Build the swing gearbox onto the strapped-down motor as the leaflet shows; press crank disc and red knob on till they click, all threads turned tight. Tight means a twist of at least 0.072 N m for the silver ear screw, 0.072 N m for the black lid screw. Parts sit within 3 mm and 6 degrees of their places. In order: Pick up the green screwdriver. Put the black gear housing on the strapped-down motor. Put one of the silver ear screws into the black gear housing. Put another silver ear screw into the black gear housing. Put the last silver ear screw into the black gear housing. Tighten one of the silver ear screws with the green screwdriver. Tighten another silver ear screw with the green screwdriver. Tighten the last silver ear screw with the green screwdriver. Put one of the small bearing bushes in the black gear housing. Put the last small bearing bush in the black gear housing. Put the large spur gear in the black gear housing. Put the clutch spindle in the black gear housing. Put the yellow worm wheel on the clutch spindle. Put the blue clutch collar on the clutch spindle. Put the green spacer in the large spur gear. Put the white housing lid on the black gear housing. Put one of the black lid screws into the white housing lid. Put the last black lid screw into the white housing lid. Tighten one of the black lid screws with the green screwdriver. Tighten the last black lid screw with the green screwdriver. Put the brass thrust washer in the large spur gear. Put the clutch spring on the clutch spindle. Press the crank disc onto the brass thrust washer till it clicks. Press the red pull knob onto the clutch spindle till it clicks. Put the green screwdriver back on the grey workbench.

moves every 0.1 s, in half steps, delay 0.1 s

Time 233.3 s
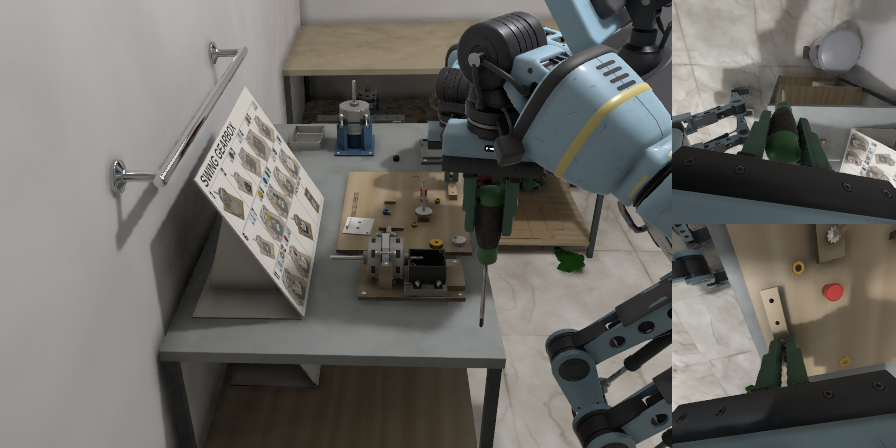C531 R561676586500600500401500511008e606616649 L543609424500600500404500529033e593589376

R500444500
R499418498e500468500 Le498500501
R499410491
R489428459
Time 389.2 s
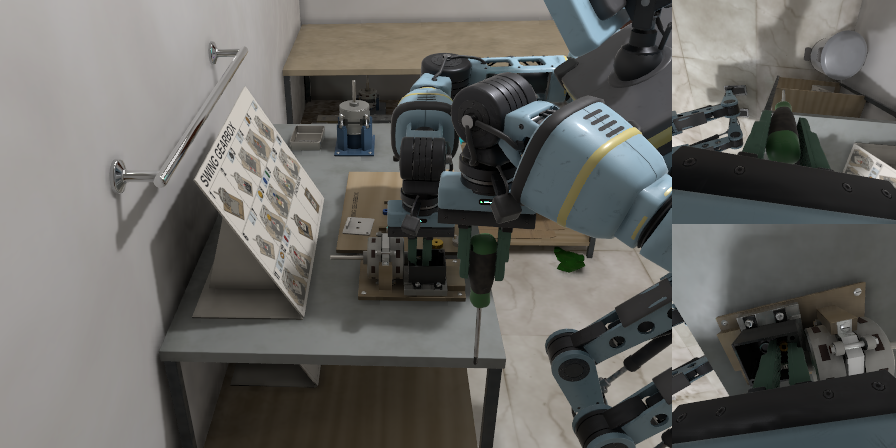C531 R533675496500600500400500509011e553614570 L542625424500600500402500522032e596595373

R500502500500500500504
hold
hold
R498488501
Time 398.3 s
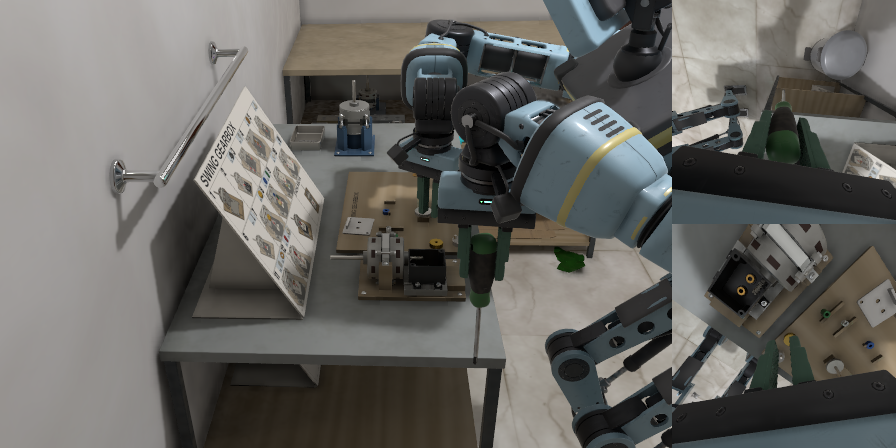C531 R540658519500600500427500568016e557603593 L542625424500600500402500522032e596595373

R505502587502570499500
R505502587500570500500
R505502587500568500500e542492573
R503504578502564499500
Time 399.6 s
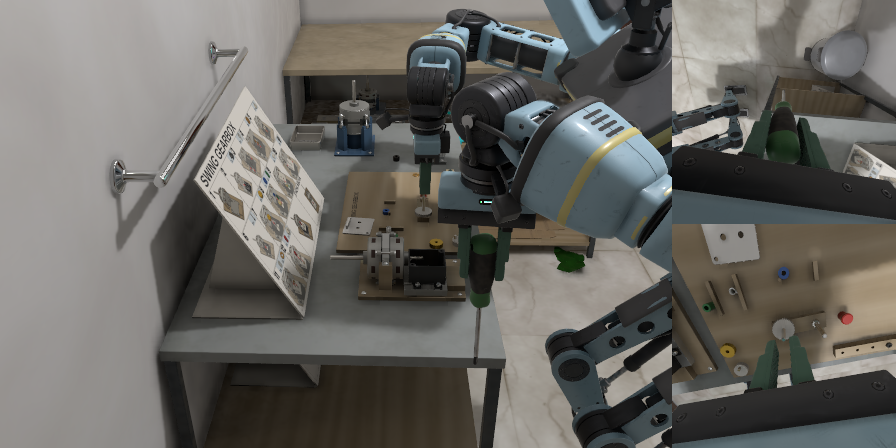C531 R542664552500600500509500600016e572605623 L542625424500600500402500522032e596595373

R498532501
R498538501
R498530501
R500518500
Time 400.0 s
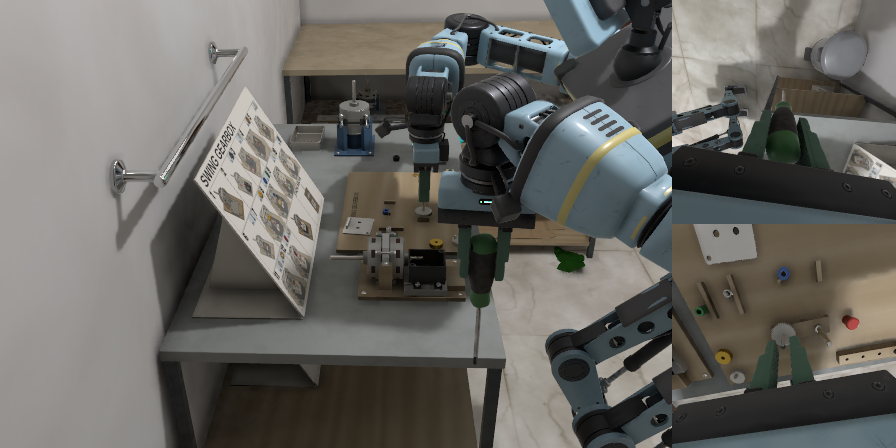C531 R541669552500600500509500600016e571608623 L542625424500600500402500522032e596595373

hold
R500500500
R500500500500500500485
hold
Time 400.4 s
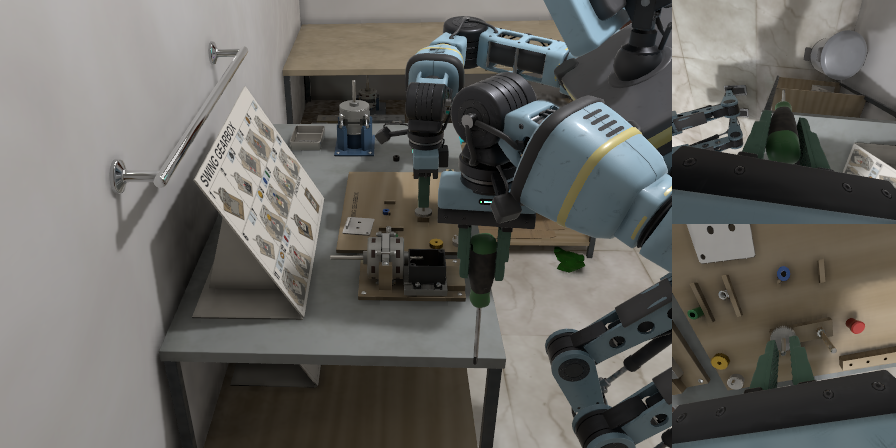C531 R541672552500600500509500600016e571609623 L542625424500600500402500522032e596595373

hold
hold
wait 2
R501474502
R500448500
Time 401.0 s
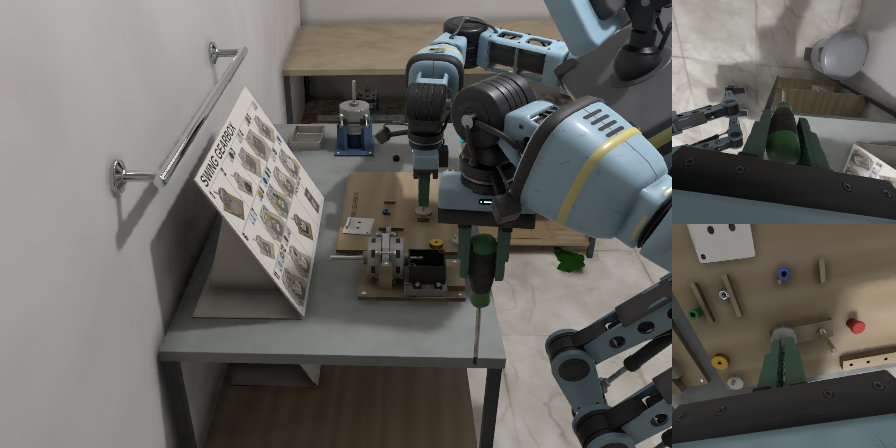C531 R541672552500600500509500600004e571609623 L542625424500600500402500522032e596595373

R500424500e506458498 Le498500501
R500412493e503454493
R498428462e484458467
R495454430
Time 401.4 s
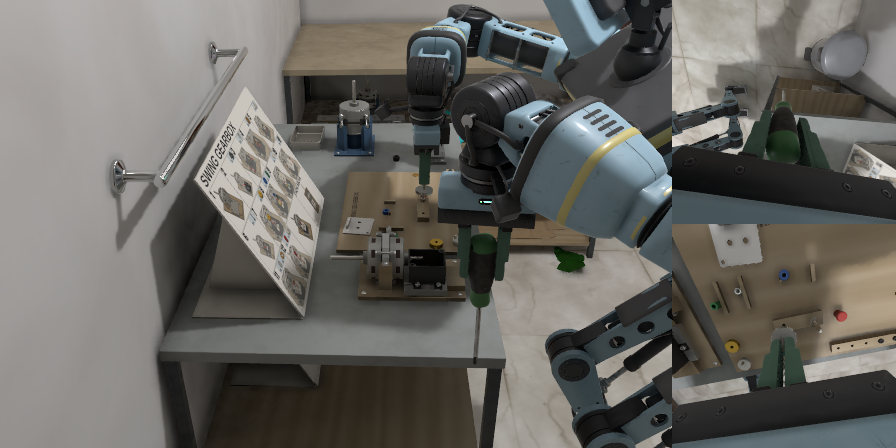C531 R541657551500600500509500600004e572602622 L542625424500600500402500522032e596595373

R496478410
R496492403
R494498401
R495498399
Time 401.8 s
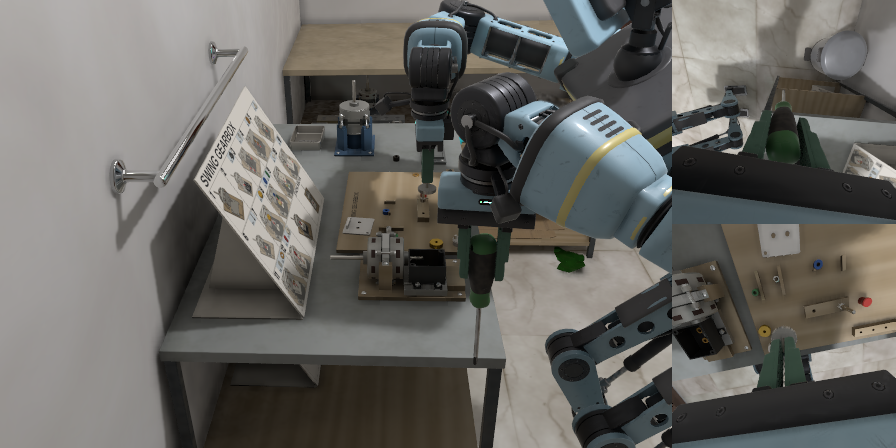C531 R540650534501600501509499600004e563597607 L542625424500600500402500522032e596595373

R496498400
R496498400e479488407
R494498401
R495500406
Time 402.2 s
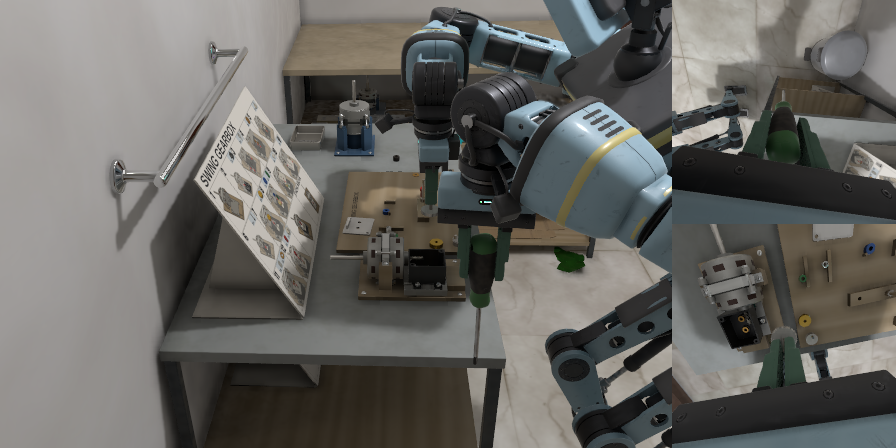C531 R539650512501600501509499600004e557596587 L542625424500600500402500522032e596595373

R497516426
R497532451
R498546477
R499550491
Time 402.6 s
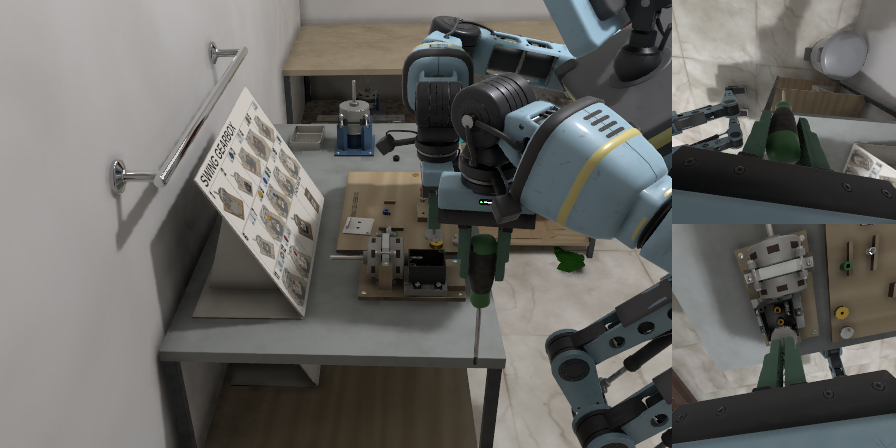C531 R539653496501600501509499600004e555597571 L542625424500600500402500522032e596595373

R500548500
R500540500
R501524502
R500508500
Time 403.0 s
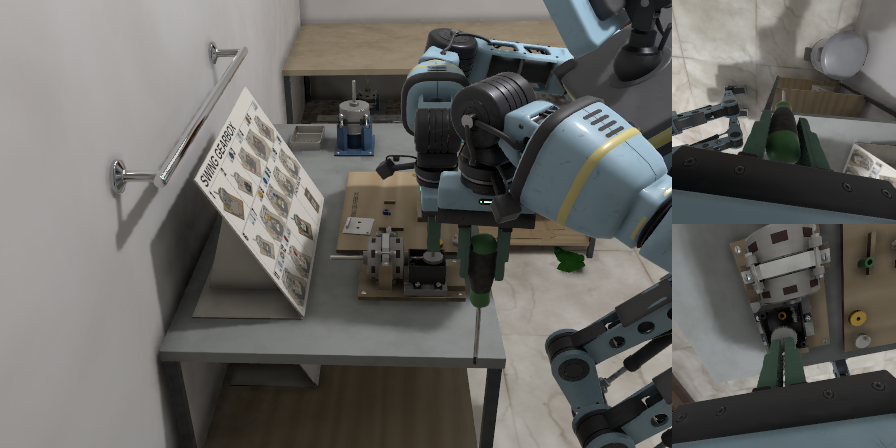C531 R538663495501600500509500600004e554603570 L542625424500600500402500522032e596595373

hold
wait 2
R500502503
R498506504
R499508506
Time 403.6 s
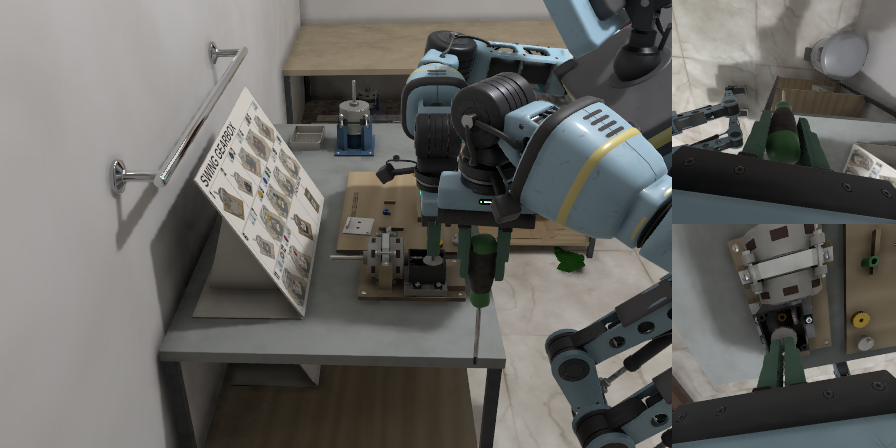C531 R538664495500600500509500600004e554603570 L542625424500600500402500522032e596595373

R501506504
R501506502
R500508500
R500510500
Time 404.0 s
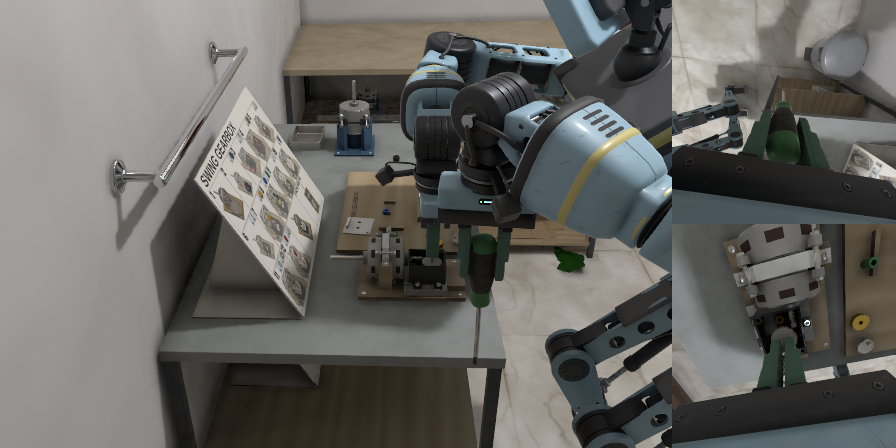C531 R538666496500600500509500600004e554604571 L542625424500600500402500522032e596595373

R500510500
R500510500
R500508500
hold
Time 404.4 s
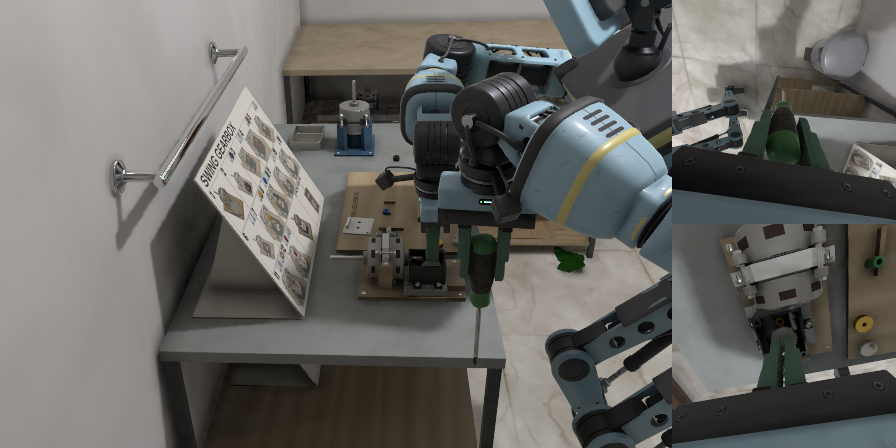C531 R538668496500600500509500600004e553605571 L542625424500600500402500522032e596595373

hold
hold
R500502500500500500510
hold
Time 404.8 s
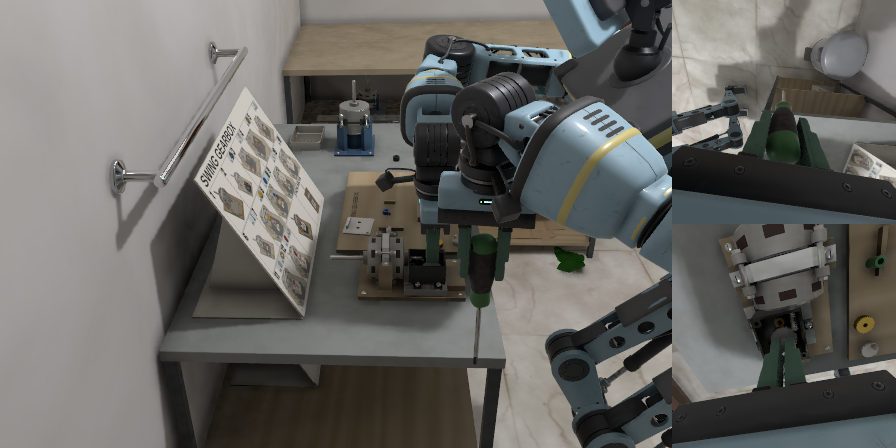C531 R538668496500600500509500600004e553605571 L542625424500600500402500522032e596595373

hold
hold
R500494500
R500472500
R500448507
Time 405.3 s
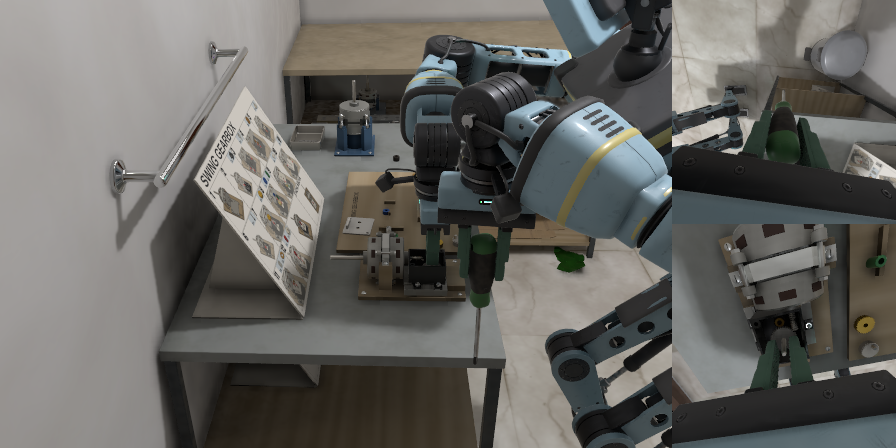C531 R538669496500600500509500600014e553605571 L542625424500600500402500522032e596595373

R502444538
R503456571
R506474596
R507492605
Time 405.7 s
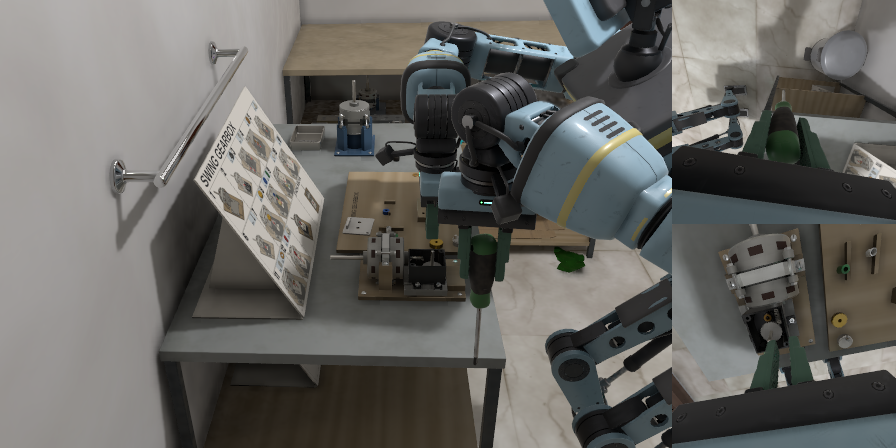C531 R539658503500600500509500600014e555600579 L542625424500600500402500522032e596595373

R507500607e526496599
R507502607e533498599
R509502606e540500599
R507502607
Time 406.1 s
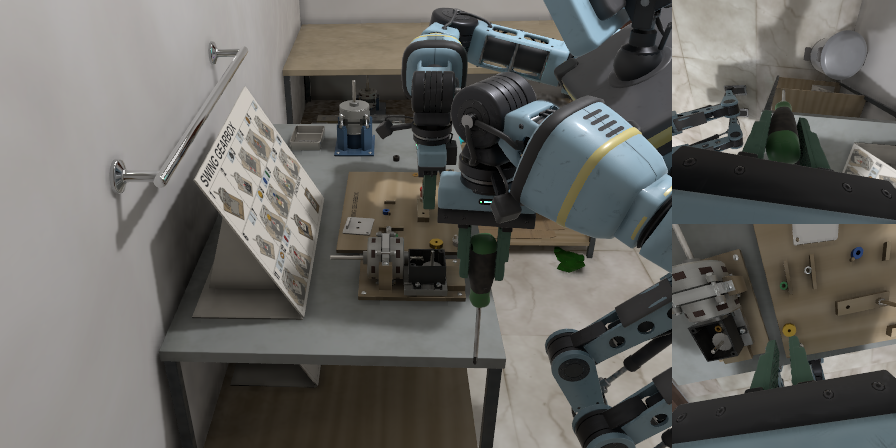C531 R540657526500600500509500600014e560599601 L542625424500600500402500522032e596595373

R507498607
R507500605
R505502601
R505506591
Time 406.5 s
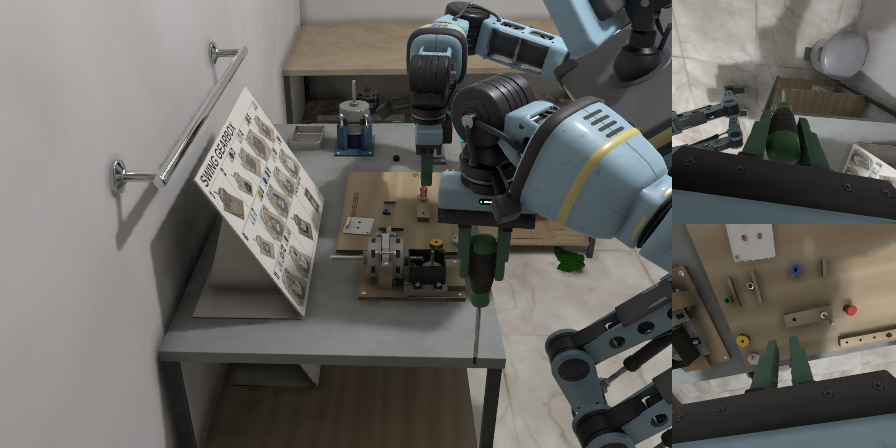C531 R542657550500600500509500600014e571601621 L542625424500600500402500522032e596595373

R505516563
R502526535
R500520514
hold
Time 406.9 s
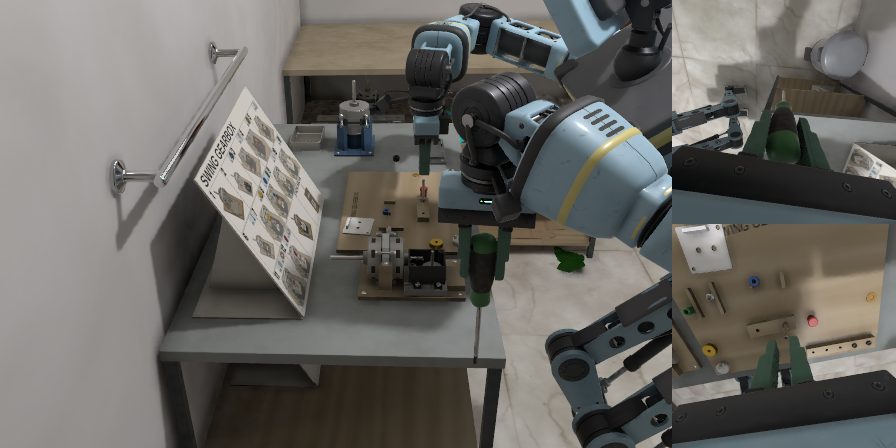C531 R543660564500600500509500600014e580605632 L542625424500600500402500522032e596595373

hold
R499520498e498498497
R496538498e494508499
R497542500
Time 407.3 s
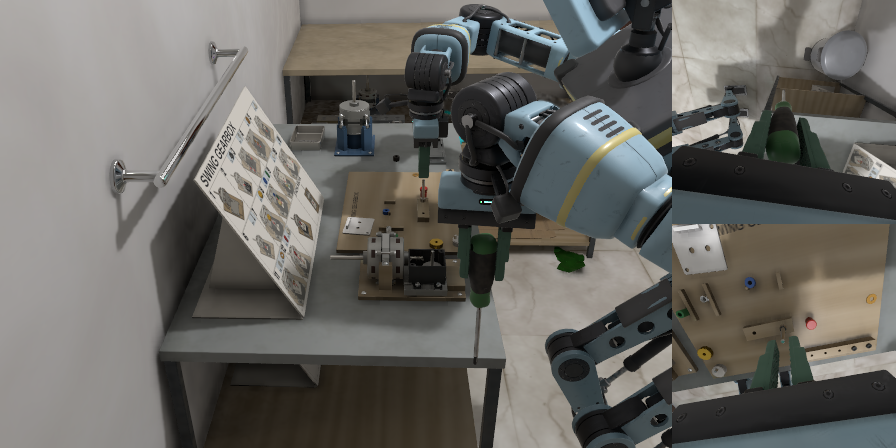C531 R543663565500600500509500600014e580605632 L542625424500600500402500522032e596595373

R499536498
R500520500
hold
R500500500
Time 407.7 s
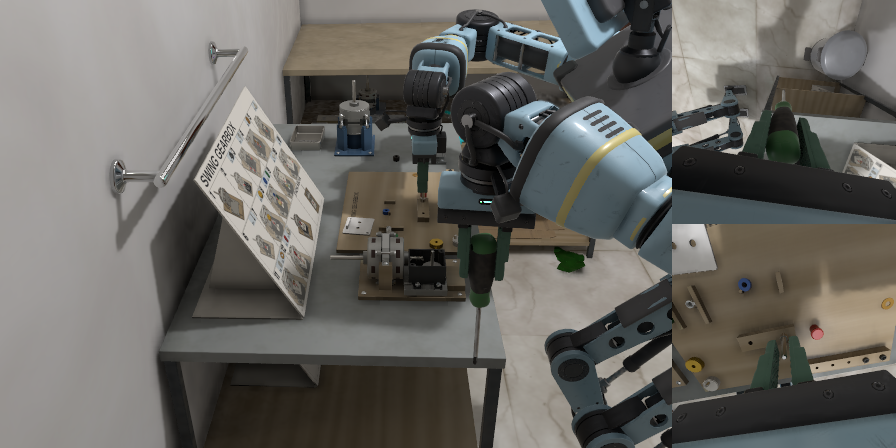C531 R542670564501600500509500600014e579608632 L542625424500600500402500522032e595595373

R500500500500500500486
hold
hold
hold
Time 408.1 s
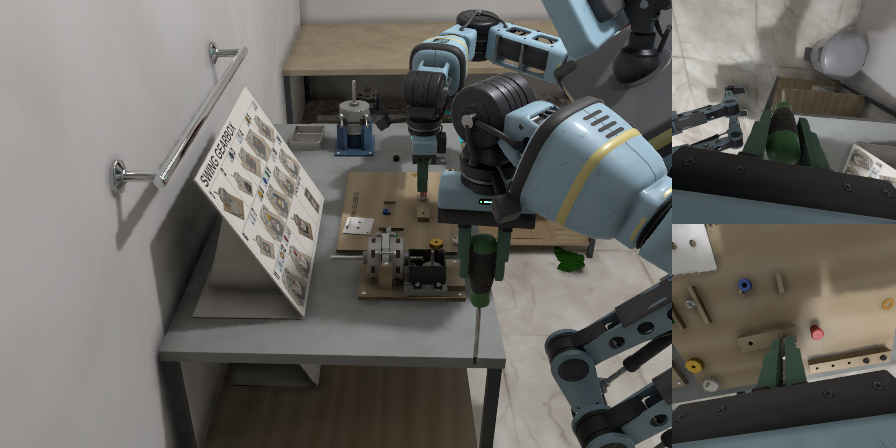C531 R542670564500600500509500600005e579608632 L542625424500600500402500522032e595595373

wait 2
R500474500
R500450493
R496444463
R492454432
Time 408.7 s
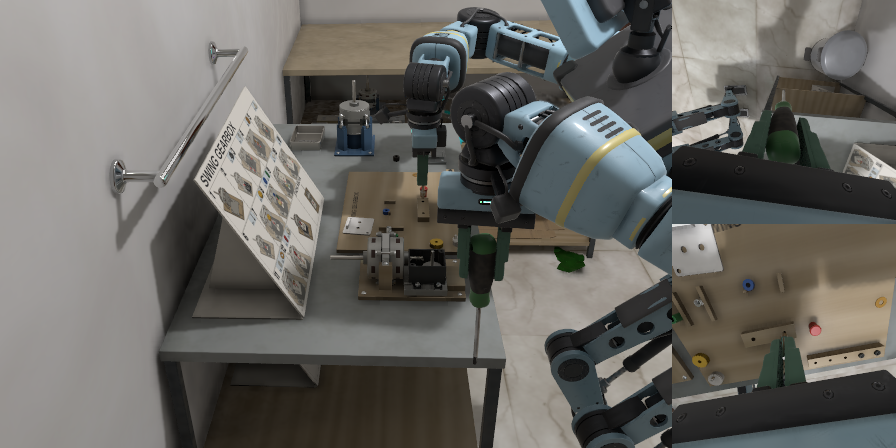C531 R542666564500600500509500600004e579606631 L542625424500600500402500522032e595595373

R487466412e446468430
R486478403
R486480400
R487482402
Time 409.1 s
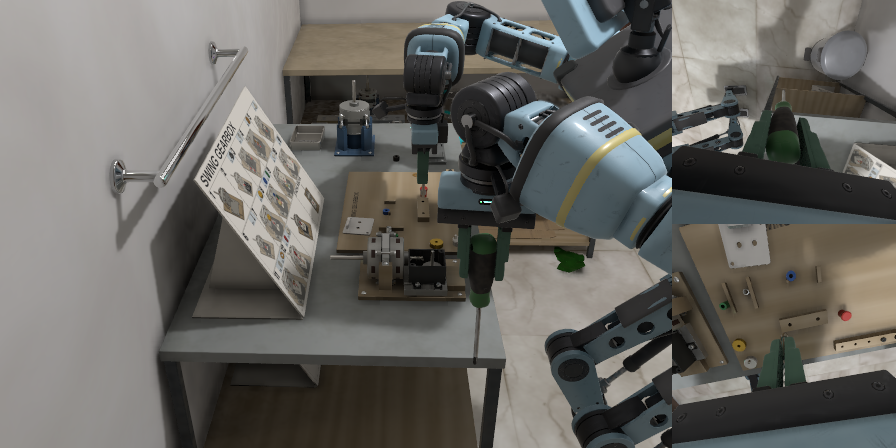C531 R540657546501600501509499600004e569600618 L542625424500600500402500522032e595595373

R486482400
R486482400
R486482400
R486482400
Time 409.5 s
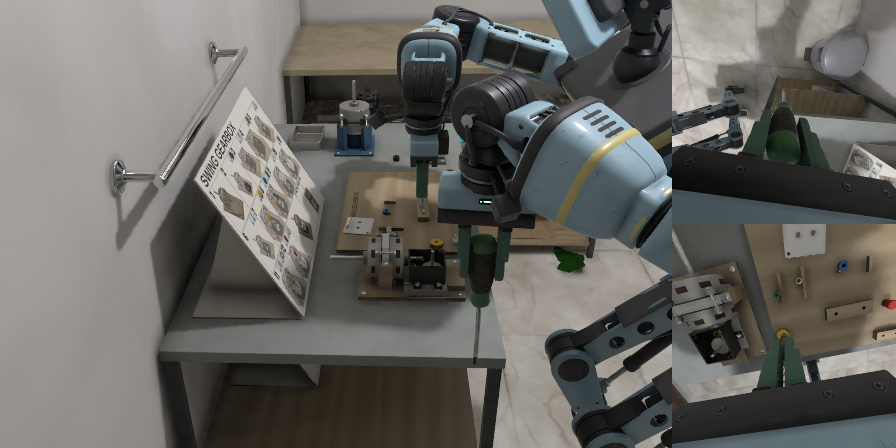C531 R537653525501600501509499600004e559598598 L542625424500600500402500522032e595595373

R486482403
R487486404e492484408
R490502419e495492420
R493522444e495510445
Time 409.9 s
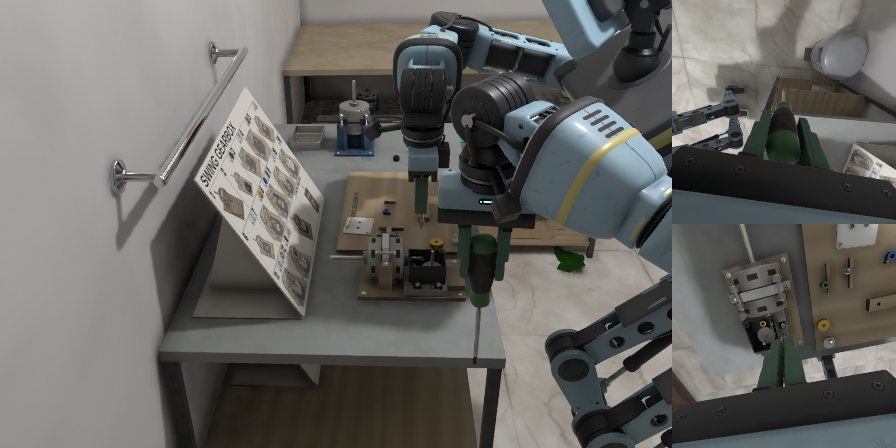C531 R534649503501600501509499600004e555596577 L542625424500600500402500522032e596595373

R495540472
R498550490
R499550498
R500542500
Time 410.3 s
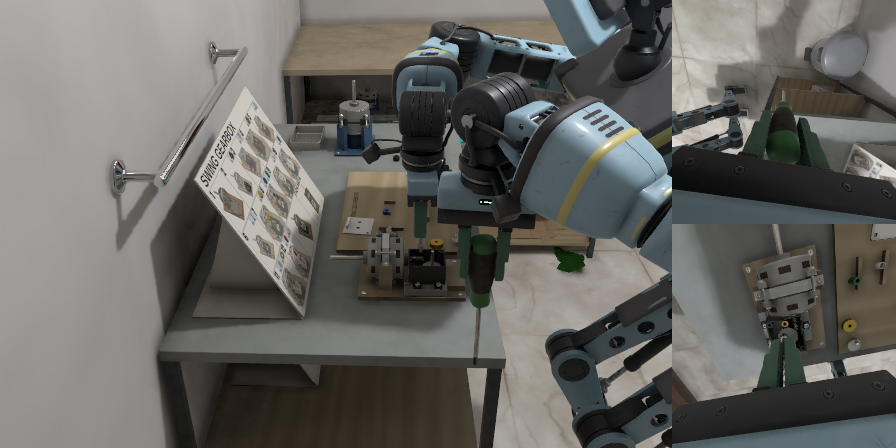C531 R533655495501600500509499600004e554599569 L542625424500600500402500522032e596595373

R500524500
R501508502
hold
hold
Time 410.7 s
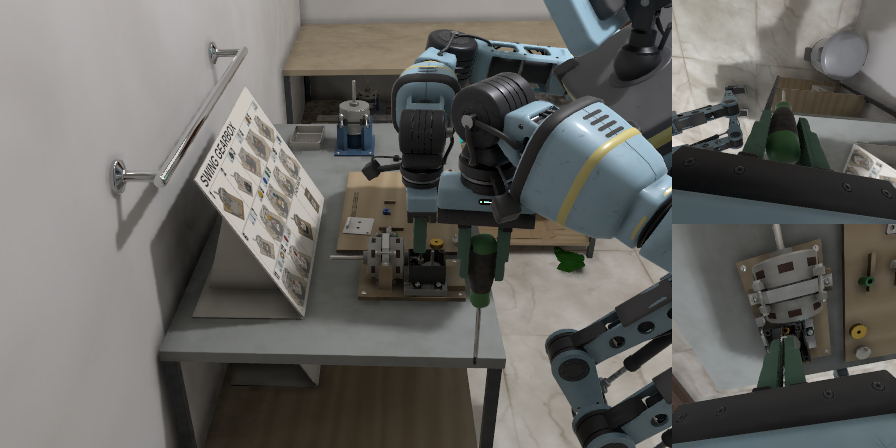C531 R533663495501600500509500600004e554602569 L542625424500600500402500522032e596595373

hold
R500502500
R500504503
R501506504
R501508504
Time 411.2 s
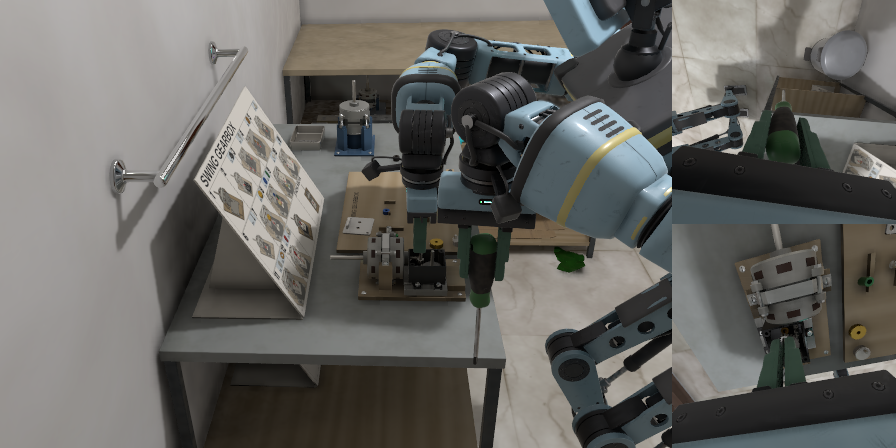C531 R533663496500600500509500600004e554602570 L542625424500600500402500522032e596595373

R501508502
R500508500
R500510500
R500510500
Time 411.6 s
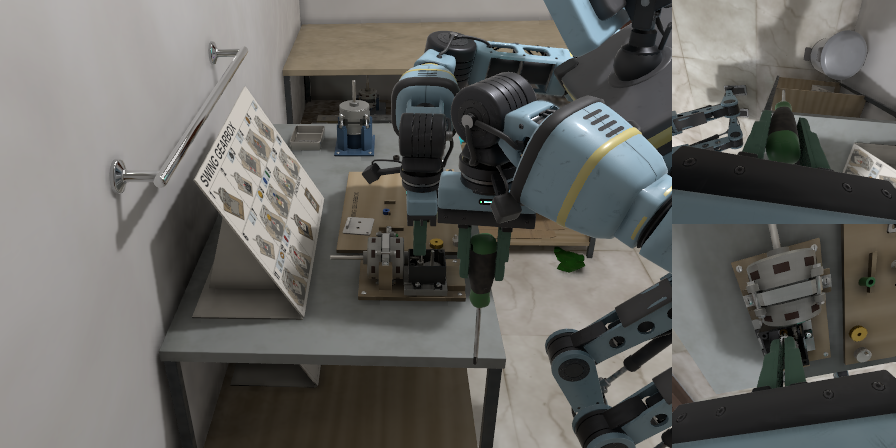C531 R533665496501600500509500600004e554603570 L542625424500600500402500522032e596595373

R500500500
hold
hold
hold
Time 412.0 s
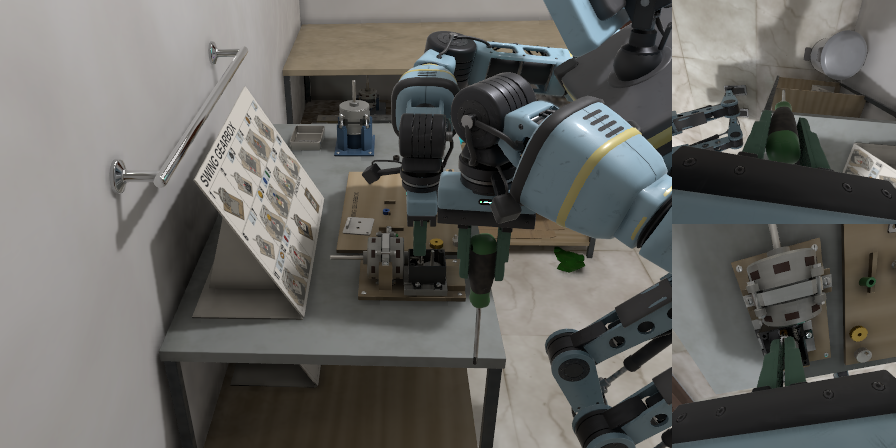C531 R533665496501600500509500600004e554603570 L542625424500600500402500522032e596595373

hold
hold
R499496498
R500492497
R500492497
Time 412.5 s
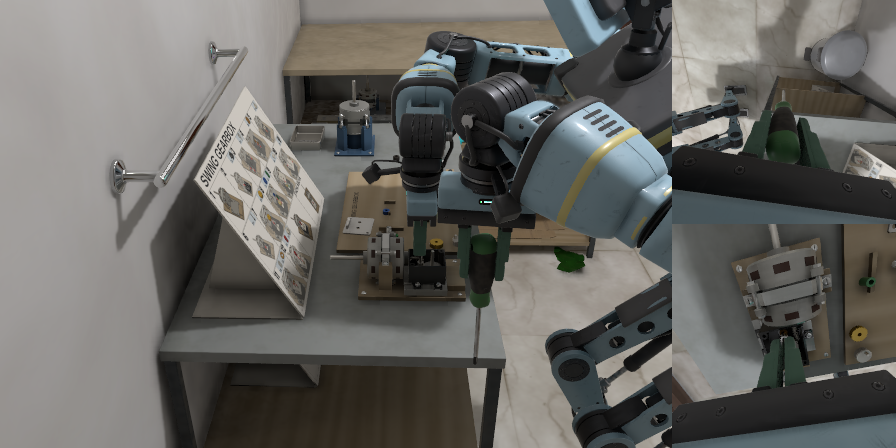C531 R533665496501600500509500600004e554603570 L542625424500600500402500522032e596595373

hold
hold
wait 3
R498502501
hold
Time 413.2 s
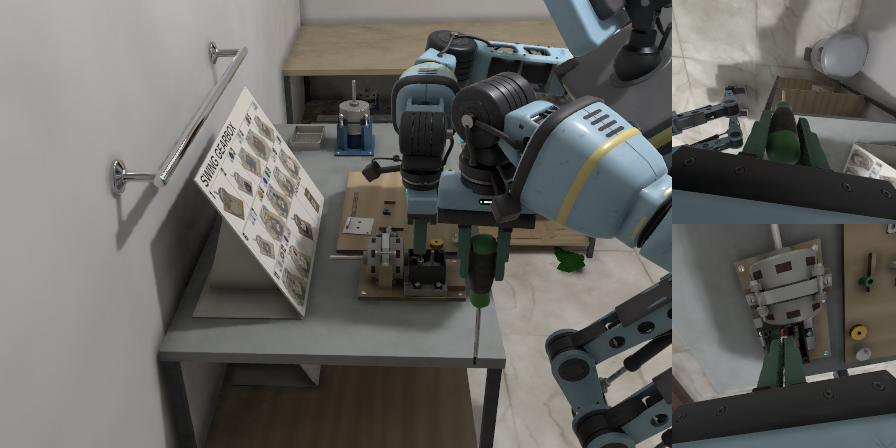C531 R533664496500600500509500600004e554603570 L542625424500600500402500522032e596595373

R500504503
R501506502
R500508500
R500510500
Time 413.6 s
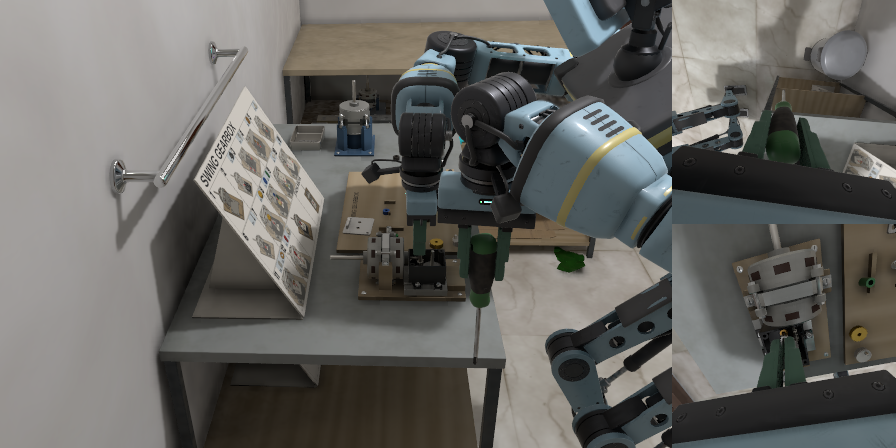C531 R533665496500600500509500600004e554603570 L542625424500600500402500522032e596595373

R500500500
hold
hold
hold
hold
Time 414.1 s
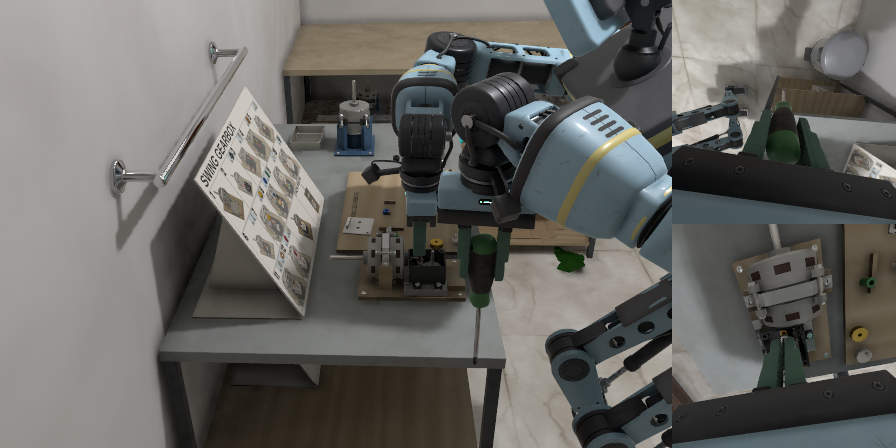C531 R533665496501600500509500600004e554604570 L542625424500600500402500522032e596595373

hold
R499496498
R500492497
R500492497
hold
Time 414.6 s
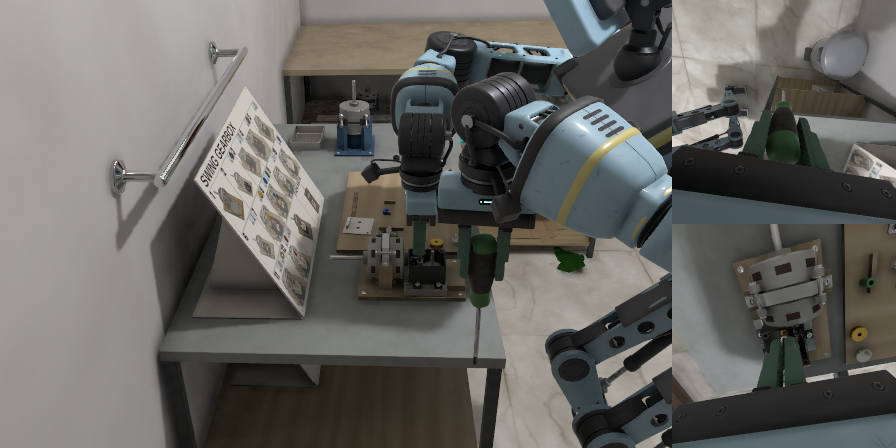C531 R532664496501600500509500600004e554603570 L542625424500600500402500522032e596595373

hold
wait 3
R501502502
R502502503
R501504502
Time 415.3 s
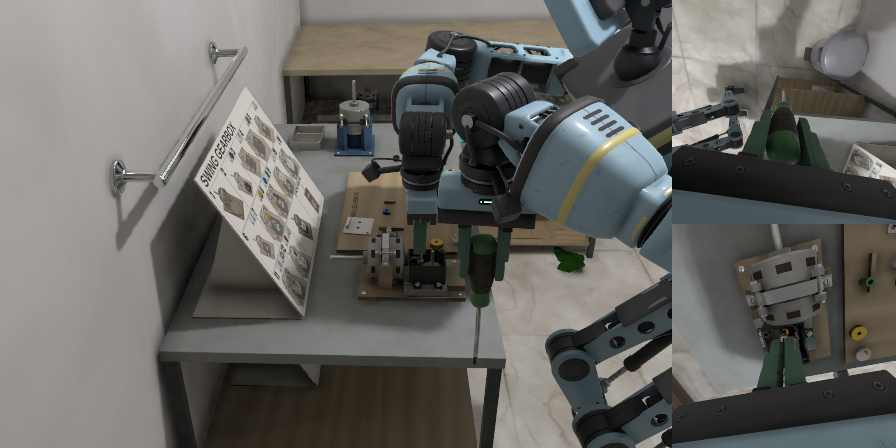C531 R533664496500600500509500600004e554603570 L542625424500600500402500522032e596595373

R500506500
R500510500
R500510500
R500500500
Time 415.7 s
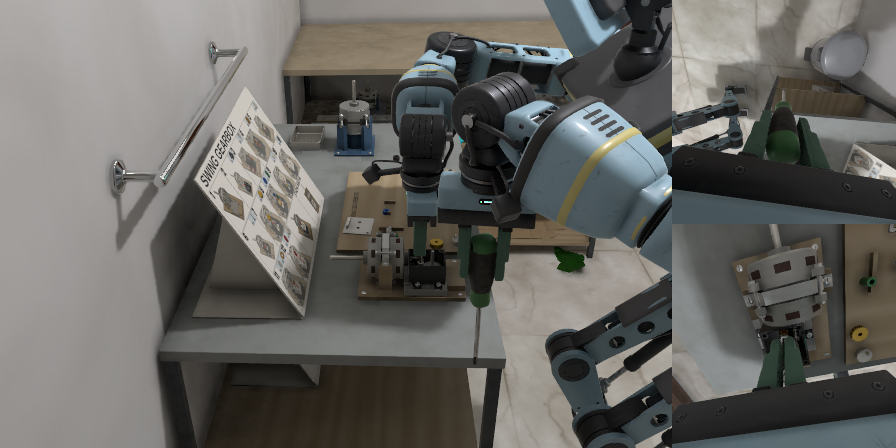C531 R533665496500600500509500600004e554604570 L542625424500600500402500522032e596595373

hold
hold
hold
hold
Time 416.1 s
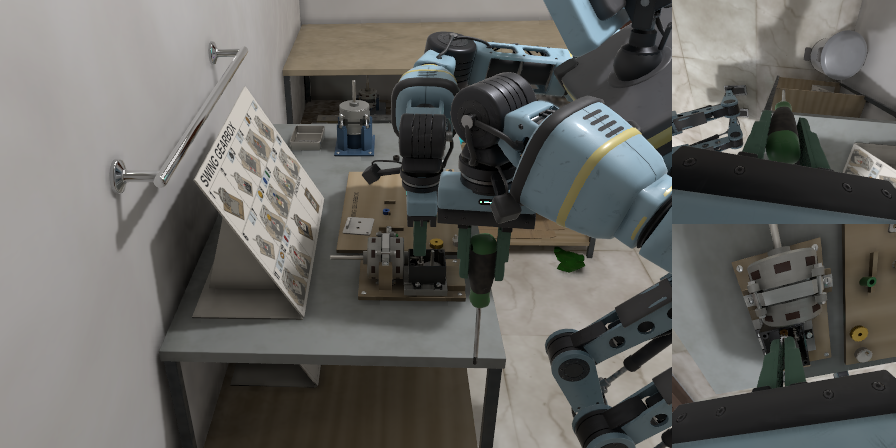C531 R533665496501600500509500600004e554604570 L542625424500600500402500522032e596595373

hold
R502496499
R500492497
R500492497
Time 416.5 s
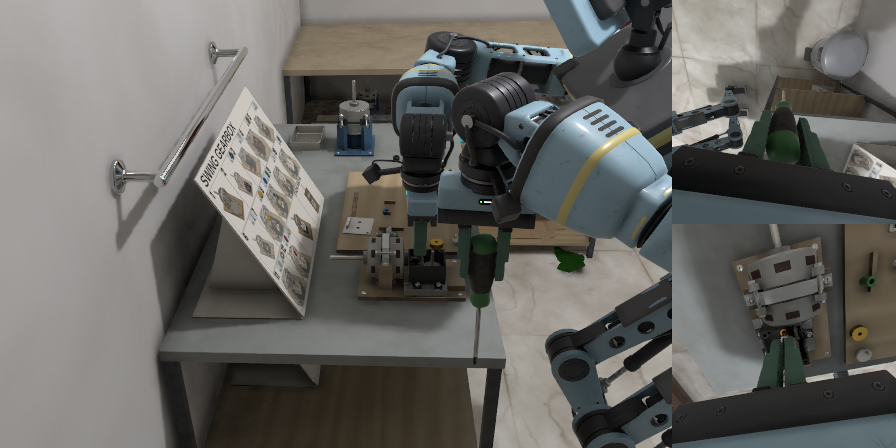C531 R533664496501600500509500600004e554604570 L542625424500600500402500522032e596595373

hold
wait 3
R500500503
R500502503
R501502502
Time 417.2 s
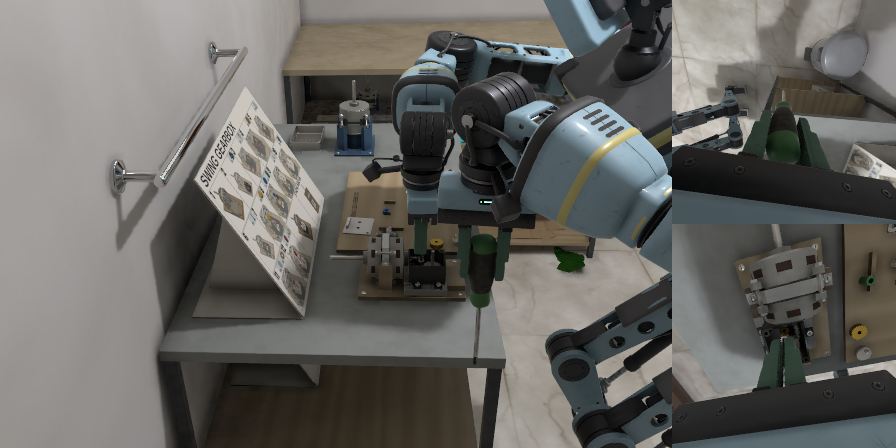C531 R533664496501600500509500600004e554603570 L542625424500600500402500522032e596595373

R501504502
R501506502
R500508500
R500510500
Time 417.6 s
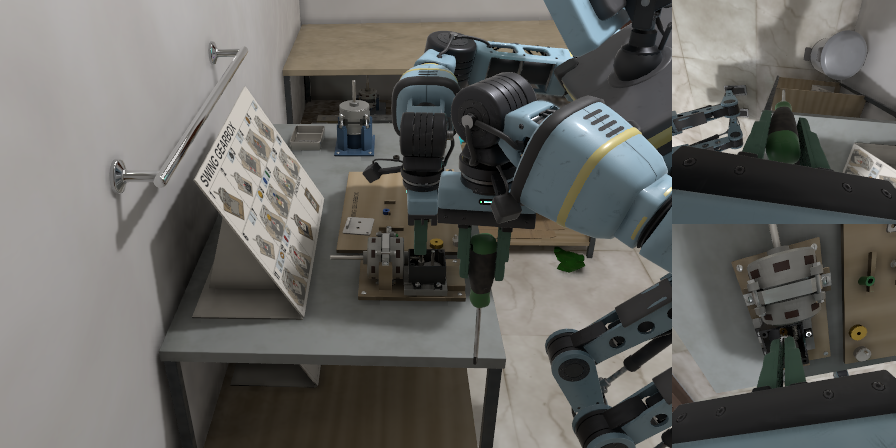C531 R533664496500600500509500600004e554603570 L542625424500600500402500522032e596595373

R500500500
hold
hold
hold
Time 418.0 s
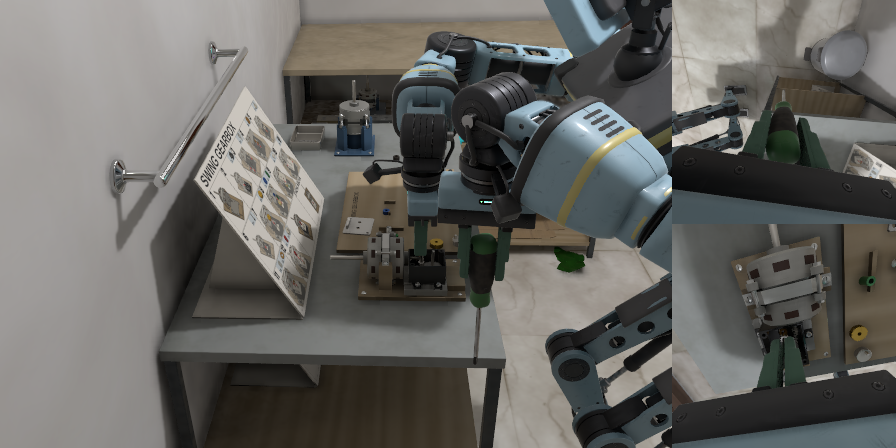C531 R533665496500600500509500600004e554604570 L542625424500600500402500522032e596595373

hold
hold
R500496497
R500492497
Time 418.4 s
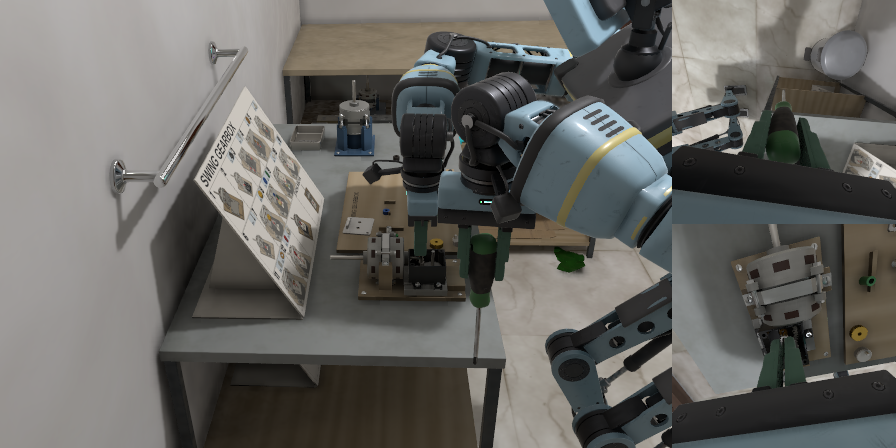C531 R533665496501600500509500600004e554604570 L542625424500600500402500522032e596595373

R500492497
R500496500
hold
hold
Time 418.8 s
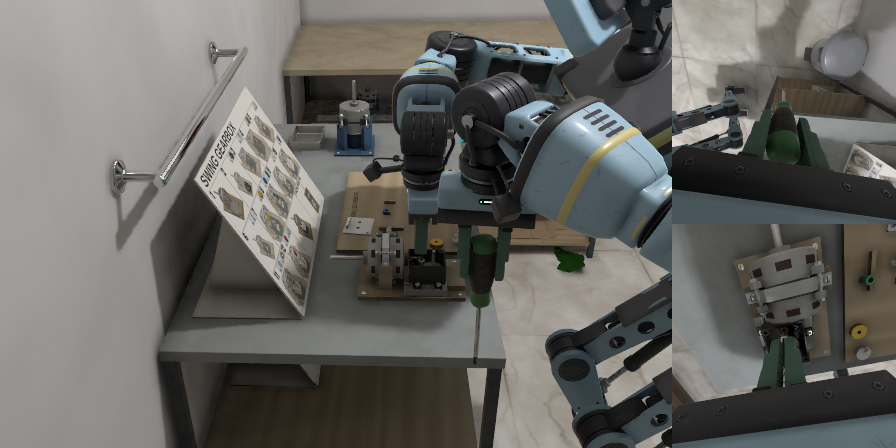C531 R533664496501600500509500600004e554603570 L542625424500600500402500522032e596595373

hold
hold
R498502501
R497502502
R497502502
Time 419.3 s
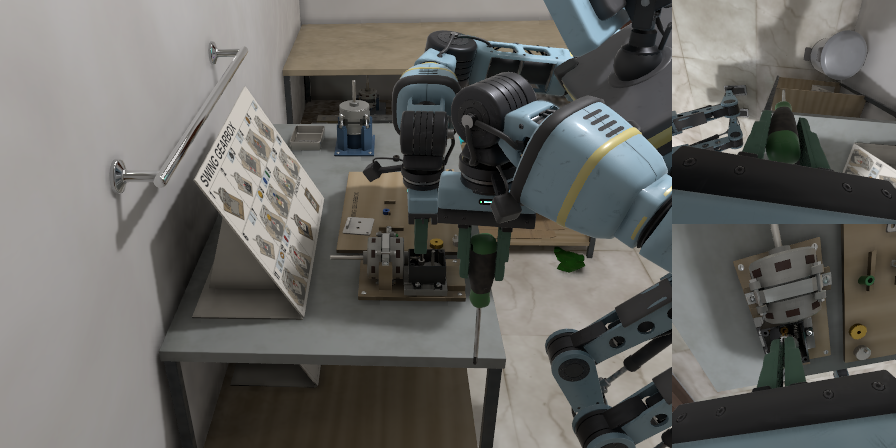C531 R533664496500600500509500600004e554603570 L542625424500600500402500522032e596595373

R497504502
R498506501
R500508500
R500510500
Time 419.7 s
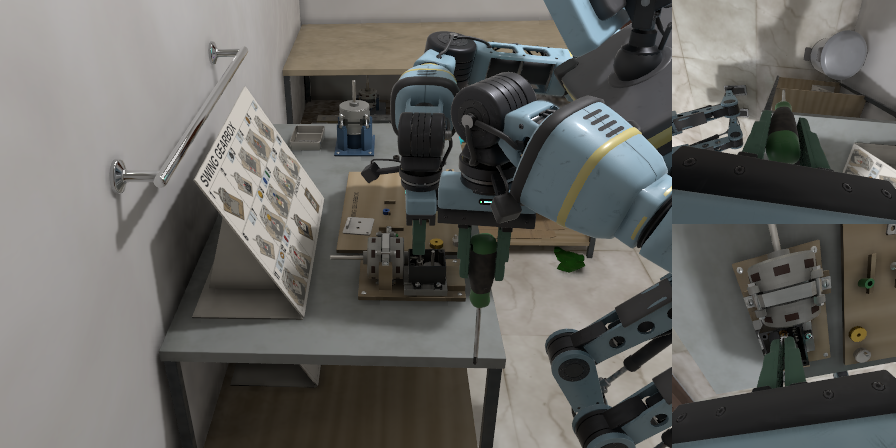C531 R532665496501600500509500600004e554604570 L542625424500600500402500522032e596595373

R500510500
R500508500
R502506499
hold
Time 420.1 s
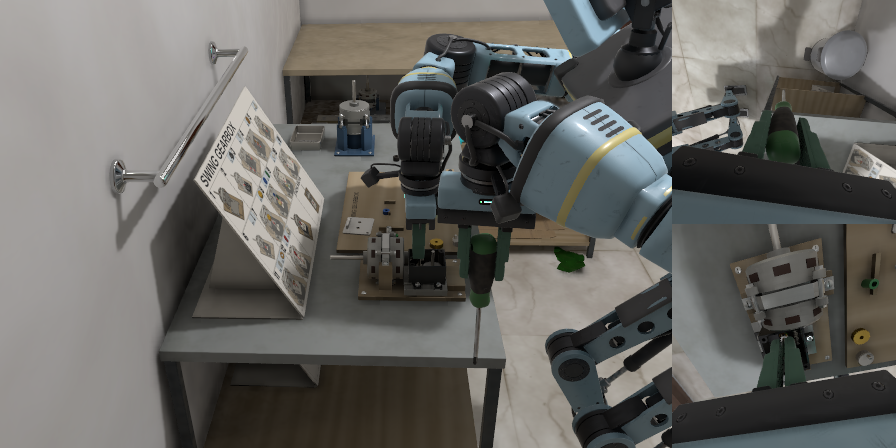C531 R532667496500600500509500600004e553605570 L542625424500600500402500522032e596595373

hold
hold
R500500500498500501510
hold
